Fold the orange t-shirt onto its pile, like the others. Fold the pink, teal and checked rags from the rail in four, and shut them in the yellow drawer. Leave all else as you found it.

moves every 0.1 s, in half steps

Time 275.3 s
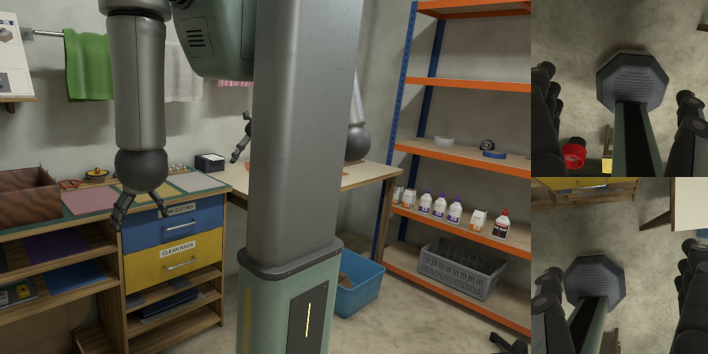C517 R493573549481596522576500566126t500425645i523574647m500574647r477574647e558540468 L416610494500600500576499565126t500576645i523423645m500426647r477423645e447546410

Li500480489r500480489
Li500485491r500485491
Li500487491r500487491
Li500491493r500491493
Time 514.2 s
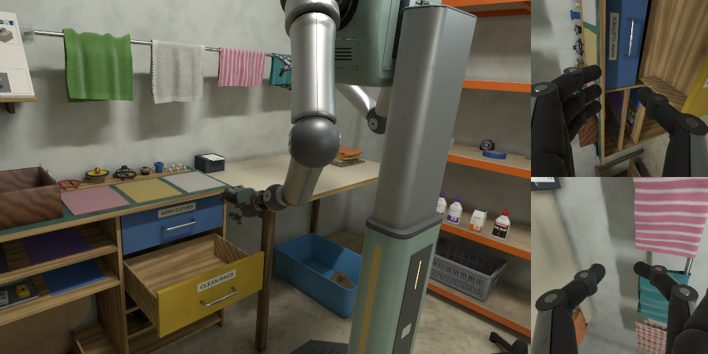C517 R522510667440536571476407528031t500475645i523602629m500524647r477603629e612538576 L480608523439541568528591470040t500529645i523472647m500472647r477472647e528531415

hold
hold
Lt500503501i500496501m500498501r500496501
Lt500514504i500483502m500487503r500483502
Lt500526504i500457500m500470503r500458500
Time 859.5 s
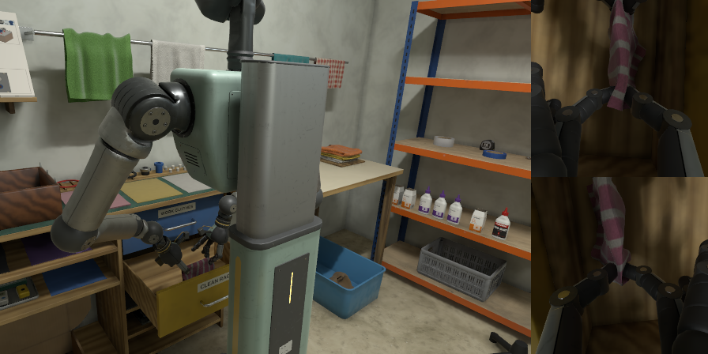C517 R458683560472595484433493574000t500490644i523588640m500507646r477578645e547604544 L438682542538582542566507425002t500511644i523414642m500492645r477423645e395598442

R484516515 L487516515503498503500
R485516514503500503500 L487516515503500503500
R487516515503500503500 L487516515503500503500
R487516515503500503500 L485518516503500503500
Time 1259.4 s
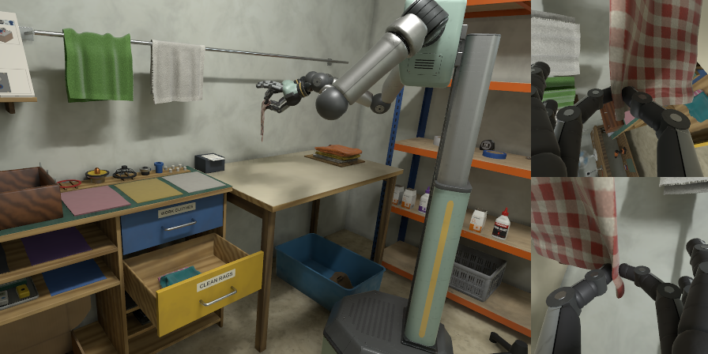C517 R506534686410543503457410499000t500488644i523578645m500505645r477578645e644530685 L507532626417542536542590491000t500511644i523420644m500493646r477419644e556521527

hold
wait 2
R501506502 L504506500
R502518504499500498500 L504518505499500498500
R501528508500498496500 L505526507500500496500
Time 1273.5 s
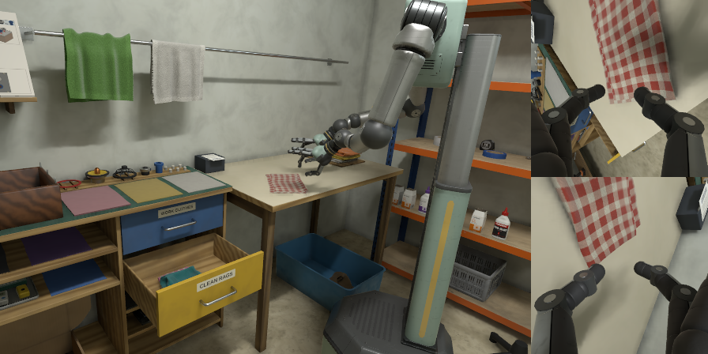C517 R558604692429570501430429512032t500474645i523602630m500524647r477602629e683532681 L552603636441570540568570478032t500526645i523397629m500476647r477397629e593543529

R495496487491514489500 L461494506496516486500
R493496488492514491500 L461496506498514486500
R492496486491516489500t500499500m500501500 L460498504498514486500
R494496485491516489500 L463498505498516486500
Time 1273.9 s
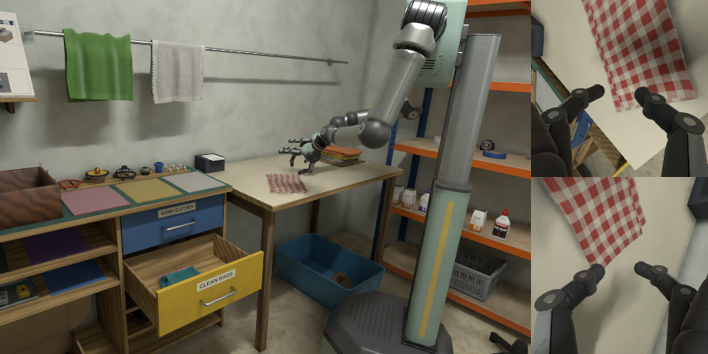C517 R557603689436577504427437527033t500474645i523602630m500525647r477602629e679535679 L543603638454577544572561468034t500526645i523397629m500475647r477397629e591542526

R492496486491514489500 L461496506498516486500
R492496486491514489500 L461496506498516486500
R494496485491514489500t500499500 L461496506496516486500t500501500m500499500
R494496485491514489500 L462496507496516486500
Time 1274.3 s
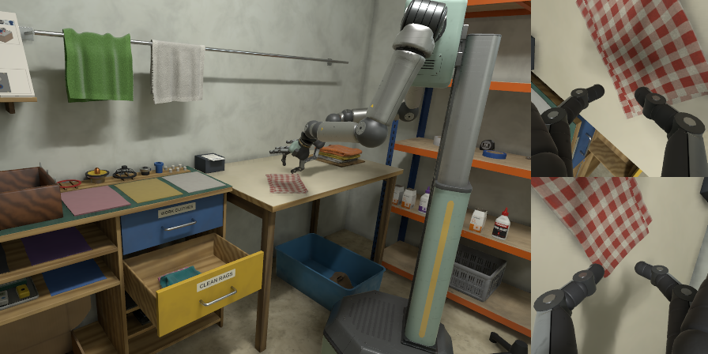C517 R555603686443582505425446539034t500473645i523602630m500525647r477602629e675537676 L534602640467582547574553458034t500527645i523397629m500475647r477397629e590542529

R493496488491514489500 L464496507498514486500
R492496486491514489500 L464498507498514486500
R493496488492514491500m500501500 L463498505496516486500
R495498487492512491500 L465496504496514486500
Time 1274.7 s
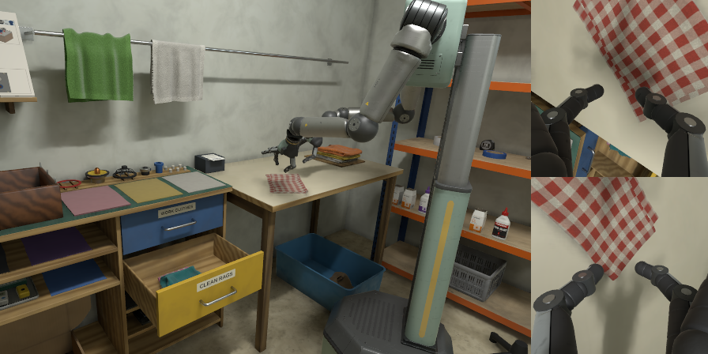C517 R553603684449586505426454549035t500473645i523602630m500525647r477602629e669539672 L527602641479586548574546450035t500527645i523397629m500475647r477397629e585540539

R495496489492512491500 L469496504497512488500
R496496491494510492500 L476496504498510490500
R498498490496506495500 L483496501499508494500
L492496501
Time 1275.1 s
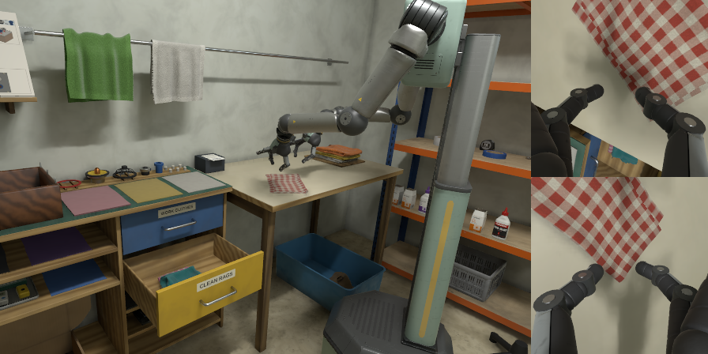C517 R552603682455589503427461557035t500473645i523602630m500526647r477602629e664541669 L521602643490587548572539443035t500527645i523397629m500474647r477397629e578536546

hold
hold
hold
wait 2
R499498498 L500498496
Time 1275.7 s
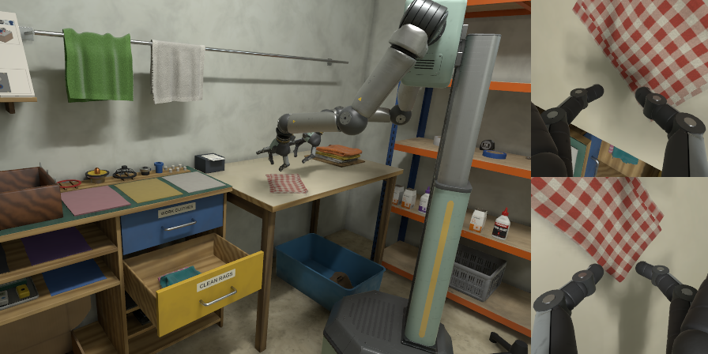C517 R552603682455589503427461557035t500473645i523602630m500526647r477602629e664541669 L521602643490587548572539443035t500527645i523397629m500474647r477397629e578536546

B500501499
R499498498 L502498495500498500500 B500502497
R498498496 B500502496
R498498496500498500500 L499500494 B501503496
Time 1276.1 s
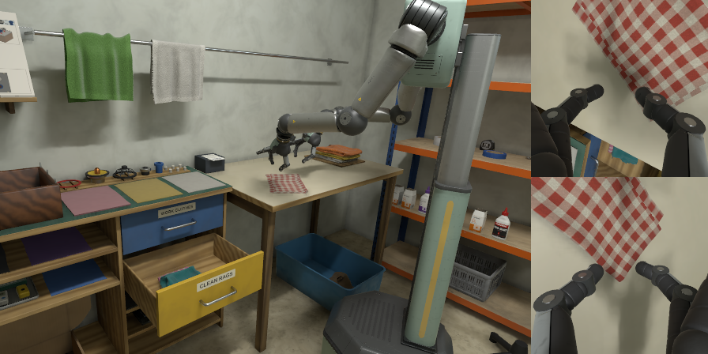C517 R552603683455589504428461557035t500473645i523602630m500526647r477602629e664541669 L521602643490587548572539443035t500527645i523397629m500474647r477397629e578536546

R498498496 L499498494500498500500 B501504495
R497498497500498500500 L499498494 B501504494
R493498494500496500500 L499498494500496500500 B500504493
R494496496500496500500 L499498492500496500500 B500505492
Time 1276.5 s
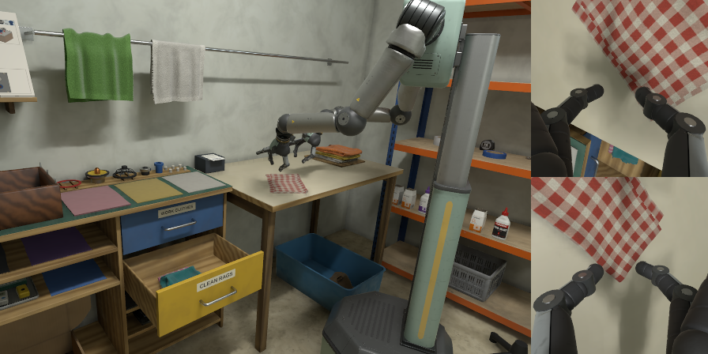C517 R552603683455589503428461557035t500473645i523602630m500526647r477602629e663541667 L521602643490587547573539443035t500527645i523397629m500474647r477397629e577536545

R496496495500496500500 L500498491500496500500 B501506491
R493498494502496499500 L500498491500496500500 B501507490
R491498495502496499500 L498498490500496500500 B501507489
R491498495500496500500 L499498489500496500500 B501508488
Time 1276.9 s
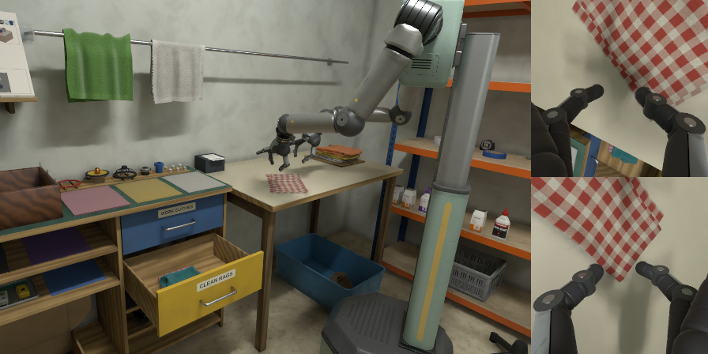C517 R552603683455589504427461557035t500473645i523602630m500526647r477602629e663540665 L521602643490588547573539443035t500527645i523397629m500474647r477397629e575537544

R493498495500494500500 L501498488500496500500 B501508487
R492498493500494500500 L499498489500494500500 B501509487
R490498494500494500500 L498498488500494500500 B502509486
R490498494500494500500 L498498488500494500500 B502510485
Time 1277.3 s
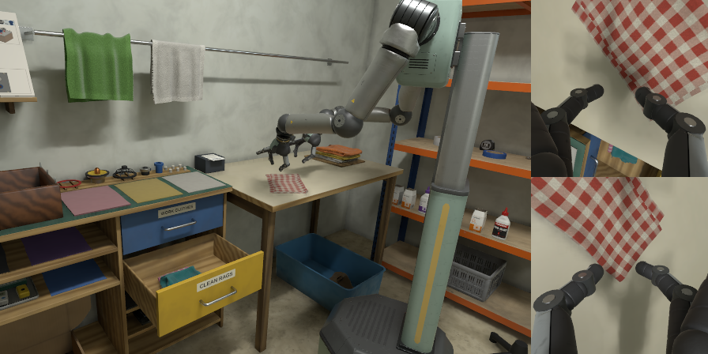C517 R552603683455589504427461557035t500473645i523602630m500526647r477602629e662540662 L521602643490588547573539443035t500527645i523397629m500474647r477397629e573538542

R487498493500494500500 L498498488500494500500 B502511484
R487498493500494500500 L497498486500494500500 B501511484
R489496493500492500500 L497498483501492502500e499502487 B501511483
R489498493500492500500 L498498485501492502500 B502512482
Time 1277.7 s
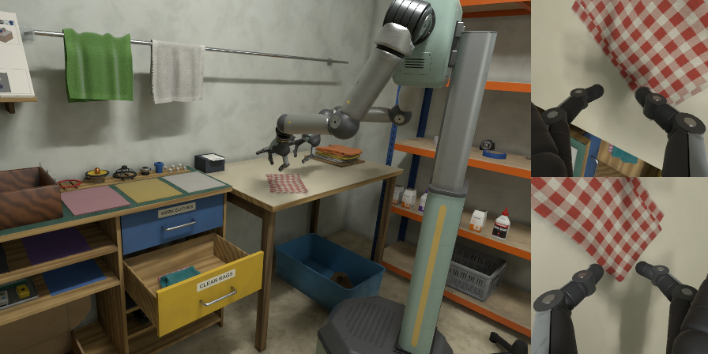C517 R552603683455589504427461557035t500473645i523602630m500526647r477602629e660540658 L521602643490588547573539443035t500527645i523397629m500474647r477397629e569539539

R487498494501494502500 L501498486500494500500 B502512481
R484498493501492502500 L498500485500492500500 B502513481
R486498493500492500500 L496500483500492500500 B502513480
R486498490500492500500 L498498482500492500500 B502513480
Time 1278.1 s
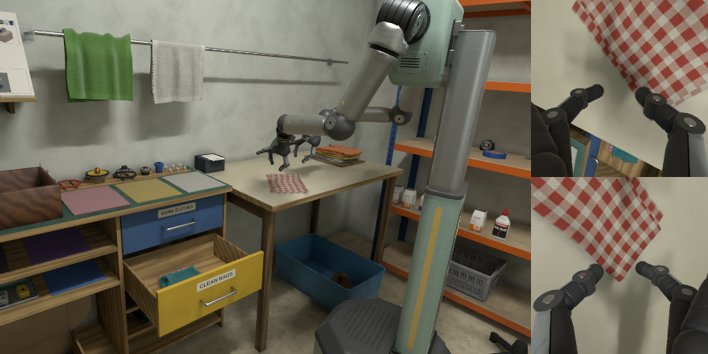C517 R552603683455589504427461557035t500473645i523602630m500526647r477602629e659539654 L521602643490588547573539443035t500527645i523397629m500474647r477397629e565539537

R484498491500492500500 L496496483500492500500 B502514479
R484498492500492500500 L498498484500492500500 B502514479
R484498492500490500500 L497500482500490500500 B502515478
R484498492500490500500 L497498482500490500500 B502515477
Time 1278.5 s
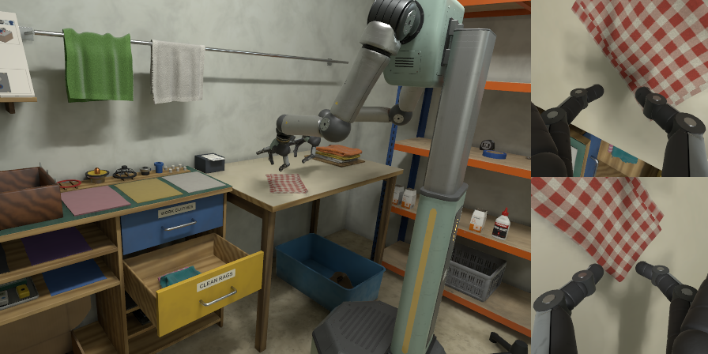C517 R552603683455589504427461557035t500473645i523602630m500526647r477602629e657538650 L521602643490588547573539443035t500527645i523397629m500474647r477397629e561540534

R484498492500492500500 L496498482500492500500 B503515477
R482496491500492500500 L498498481501492502500 B503515477
R482498491500490500500 L496498483501490502500 B502516477
R484498490500490500500 L497498481500490500500 B502516476
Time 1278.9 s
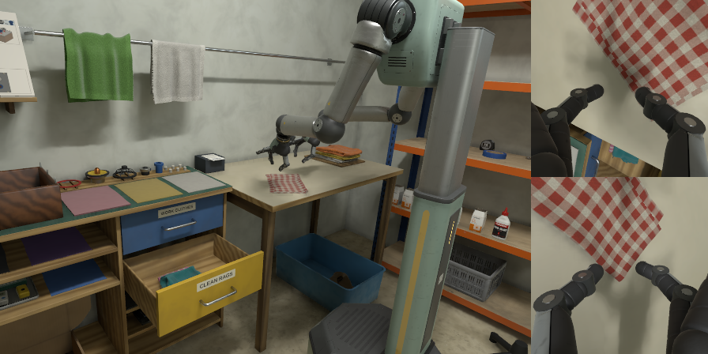C517 R552603683455589504427461557035t500473645i523602630m500526647r477602629e654537646 L521602643490588547572539443035t500527645i523397629m500474647r477397629e556541532

R482496489500490500500 L498498480500490500500 B503516476
R482496490500490500500 L498498480500490500500 B503516475
R482500493500490500500 L496500482500490500500 B502516475
R482498493500490500500 L494500480500490500500 B502516475
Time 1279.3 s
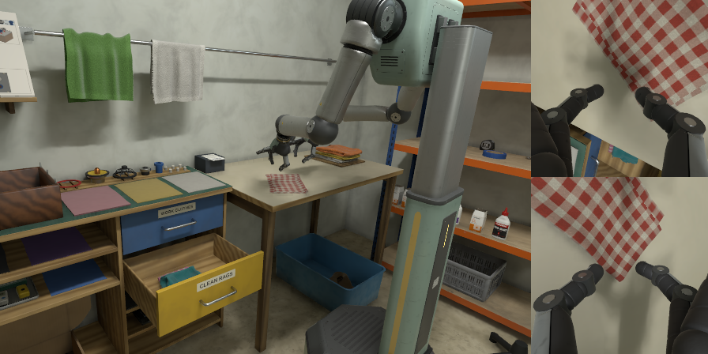C517 R552603683455589504427461557035t500473645i523602630m500526647r477602629e652536641 L521602643490588547573539443035t500527645i523397629m500474647r477397629e550542529

R484498491500490500500 L497496480500490500500 B503517475
R481496491501490501500 L498498479500490500500 B503517474
R479498490500490500500 L496500480500490500500 B503517475
R479498490500490500500 L495498481500490500500 B502516476
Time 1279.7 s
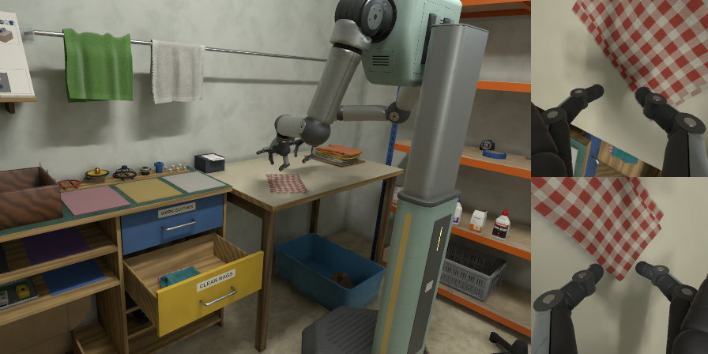C517 R552603683455589504427461557035t500473645i523602630m500526647r477602629e649535637 L521602643490588547573539443035t500527645i523397629m500474647r477397629e543543528

R482498491500490500500 L497498482500490500500 B502517475
R485498491500490500500 L498498480502490501500 B502516475
R483496492500490500500 L497498480502490501500 B503516475
R481498492500490500500 L497498480500490500500 B503516475
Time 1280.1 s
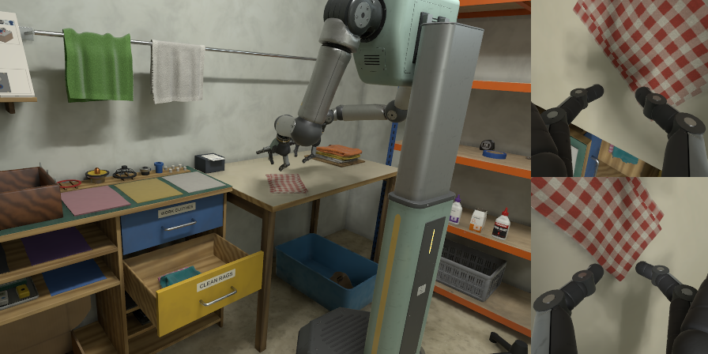C517 R553603683455589504427461557035t500473645i523602630m500526647r477602629e646533633 L521602643490587548573539444035t500527645i523397629m500474647r477397629e536543526

R481500492500490500500 L497500483500490500500 B503517475
R481498492499490502500 L495498482500490500500 B502517475
R483498489500490500500 L496498481500490500500 B502516475
R483496490502490501500 L496498479500490500500 B503515476
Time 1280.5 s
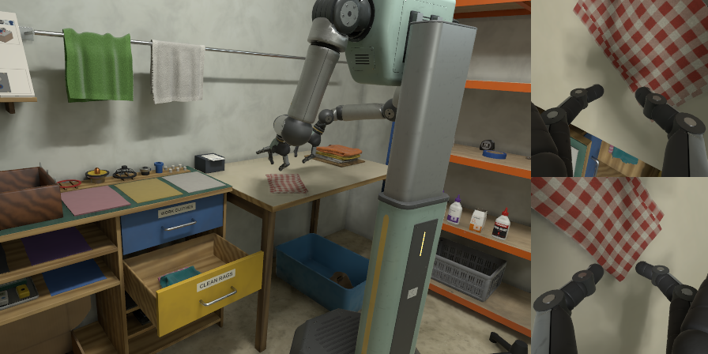C517 R553603683455589503427461557035t500473645i523602630m500526647r477602629e642532630 L521602643490588547573539443035t500527645i523397629m500474647r477397629e529543525

R484496491502490501500 L498498480500490500500 B503516477
R483498493500492500500 L498500483499492502500 B502516477
R481500492500492500500 L498500483499492502500 B502515477
R482498491500490500500 L496498482500490500500 B502515477
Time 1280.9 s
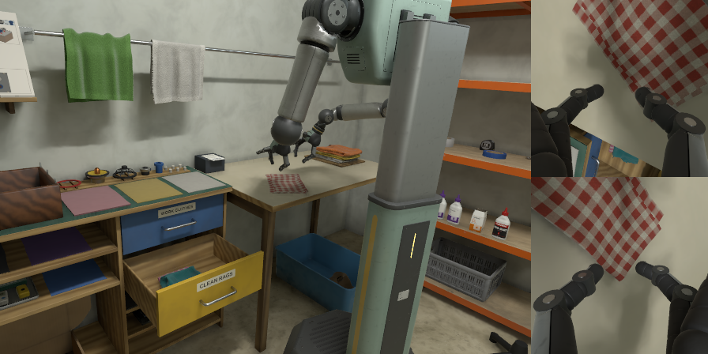C517 R553603683455589504428461557035t500473645i523602630m500526647r477602629e639530626 L522602643490588547573539443035t500527645i523397629m500474647r477397629e521543525

R485498490500490500500 L495498482500490500500 B502515478
R484496492500492500500 L497498483502492501500 B502514478
R485498493500492500500 L498498484502492501500 B503514479
R486498492500492500500 L498498484500492500500 B503514479
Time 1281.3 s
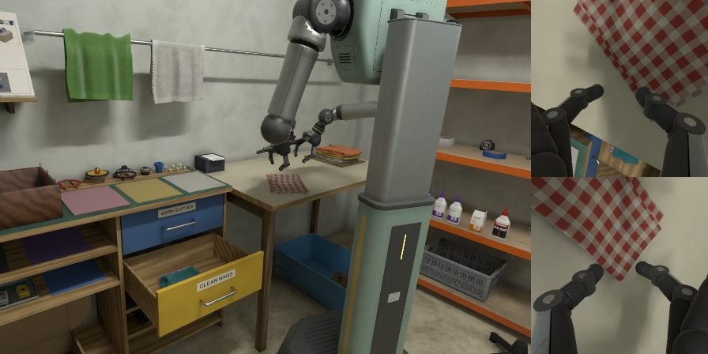C517 R553603683455589504427461557035t500473645i523602630m500526647r477602629e636529624 L522602643490587548573539443035t500527645i523397629m500474647r477397629e513543526

R486498492500492500500 L497498486500492500500 B502513480
R485496494500492500500 L497498486500492500500 B501512480
R488498493500492500500 L499498485500492500500 B502513481
R488498492500492500500 L499498485500494500500 B502512482
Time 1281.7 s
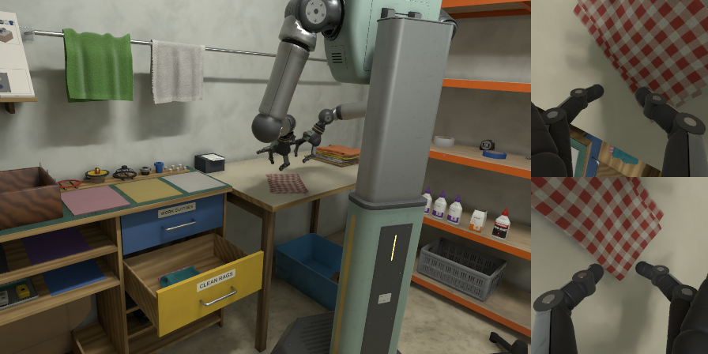C517 R553603683455589504427461557035t500473645i523602630m500526647r477602629e633527622 L522602643490588547573539443035t500527645i523397629m500474647r477397629e506542527

R486498493500492500500 L496500486500494500500 B502512483
R487498494500494500500 L496500486500494500500 B501511483
R490498493500494500500 L498498487500492500500e485496500 B502511484
R490498493500494500500 L500498487500494500500e485496502 B502510484
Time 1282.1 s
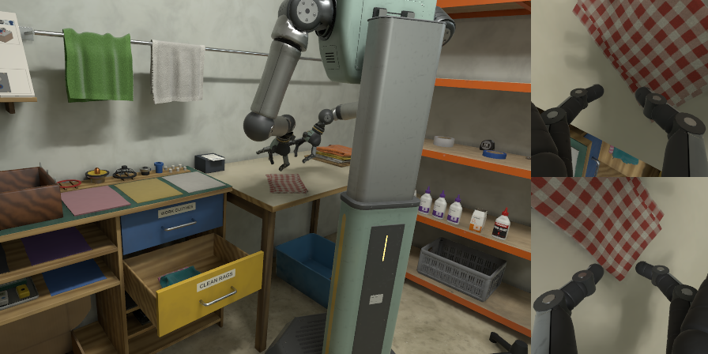C517 R553603683455589504427461557035t500473645i523602630m500526647r477602629e630526620 L522602643491588547573538443035t500527645i523397629m500474647r477397629e499542529

R489498495499494502500 L499498489499494502500e492496500 B501510485
R491498495500494500500 L499500489499494502500 B501509487
R493496494 L499498487500494500500 B501508487
R491496494500496500500 L499498489500496500500 B501508488
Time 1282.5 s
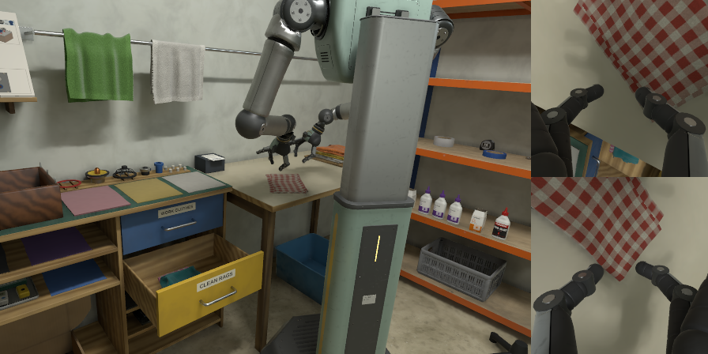C517 R553603683456589504427462557035t500473645i523602630m500526647r477602629e628524619 L522602643490588547573539443035t500527645i523397629m500474647r477397629e493541532

R493498494500496502500 L500498492500496500500 B501508489
R493498494500496500500 L500498492502496500500 B501507490
R493498496500496500500 L498498491502496500500 B501506490
R495498497502496500500 L500498492500496500500 B501505492
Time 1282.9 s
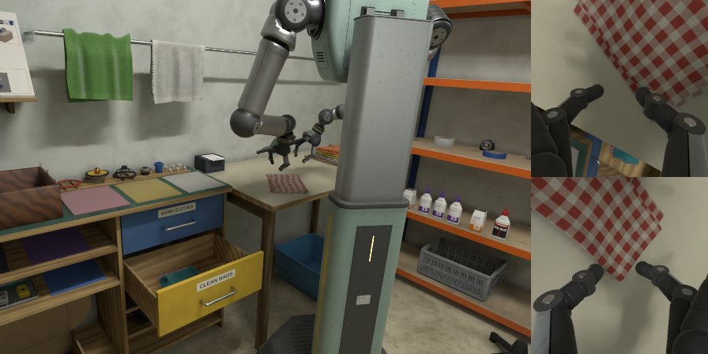C517 R553603683455589503428462557035t500473645i523602630m500526647r477602629e626523618 L522602643490587548573539443035t500527645i523397629m500474647r477397629e488540534

R497498495 L500498492 B501505493
R499498496500498500500 L501498494500498500500 B501504493
R498498498 L501498496 B500504494
R496498497500498500500 L501498496500498500500 B500503496
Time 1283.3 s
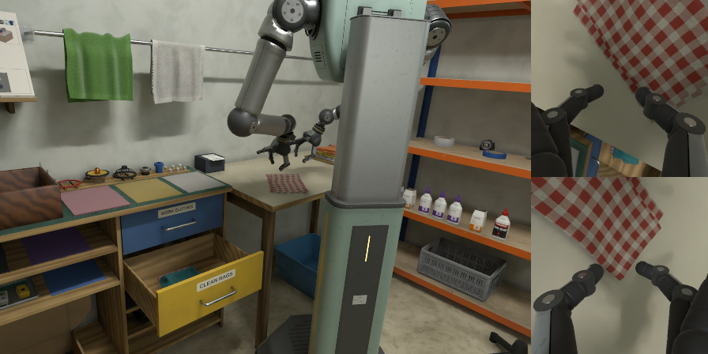C517 R553603683455589504428461557035t500473645i523602630m500526647r477602629e625523618 L522602643490588547572539443035t500527645i523397629m500474647r477397629e486540535

R499498496500498500500 B500502497
L501498496 B501502497
R500498498
R500498498
